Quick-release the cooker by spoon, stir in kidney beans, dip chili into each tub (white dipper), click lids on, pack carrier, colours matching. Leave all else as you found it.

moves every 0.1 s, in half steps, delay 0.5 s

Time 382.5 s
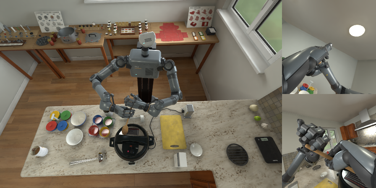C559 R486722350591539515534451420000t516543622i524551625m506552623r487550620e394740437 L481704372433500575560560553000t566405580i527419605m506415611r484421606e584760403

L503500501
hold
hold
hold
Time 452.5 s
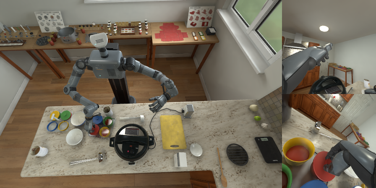C559 R388797337500600500477500403016t517528623i525560624m506561625r487554621e327761422 L515709353413540472507567574000t567405580i527419605m506415611r484421606e540752456

hold
R500500500500500500500
hold
hold
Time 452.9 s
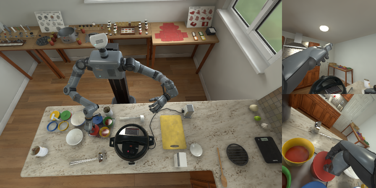C559 R388797336500600501477501403016t517528623i525560624m506562625r487554621e327761421 L515709352413540472507566574000t567405580i527419605m506415611r484421606e541752456

hold
Rt502518495i499490497m500493498
Rt501508498i500495499m500497499
Rt500499500i500500499m500500499
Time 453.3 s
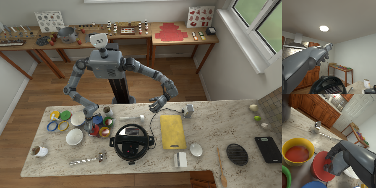C559 R388797336500600501477500403016t517528623i525560624m506562625r487554621e327761421 L515709352413540472507567574000t567405580i527419605m506415611r484421606e541751456

Rt500499500i500501500m500501500r500501500
Rt500499500i500502500m500502500r500502500
Rt500498500i500502500m500502500r500503500
Rt500496500i500504500m500504500r500505500
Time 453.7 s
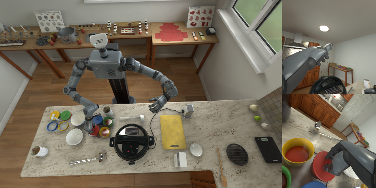C559 R388797336500600500477500403016t517528623i525560625m506562625r487554621e327761421 L515709352413540472507567574000t567405580i527419605m506415611r484421606e541751456

Rt500491500i501511500m500510500r499515500
Rt500486500i501513500m500512500r498519500
Rt500487500
Rt500495500
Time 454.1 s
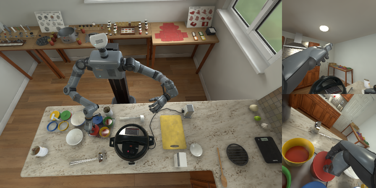C559 R388797336500600500477500403020t517526624i525562625m506564625r487556621e327761421 L515709352413540472507567574000t567405580i527419605m506415611r484421606e541751456

Rt500502500
Rt500505500r500501500
R497488503
R491470505
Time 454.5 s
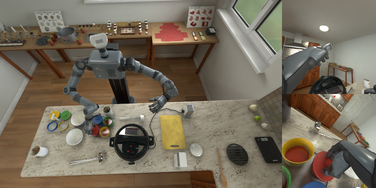C559 R388797336500600500477500403043t517515624i526574625m506575625r485573621e327761421 L515709352413540472507567574000t567405580i527419605m506415611r484421606e541751456

R471458509499500498500
R446454510497502497500
R417462512497502493500
R398470513497502493500
